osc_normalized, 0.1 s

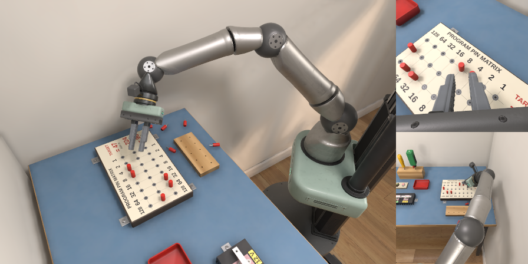R 612 390 919, -8 73 -68, 99 12 1, 18. Base. Camera 299 847 1499, 20 -69 -70, -95 -31 3

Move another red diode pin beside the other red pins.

[-0.035, -0.060, 0.006, -0.159, -0.050, 0.186, 0.67, 0.000, 0.000, 0.000]
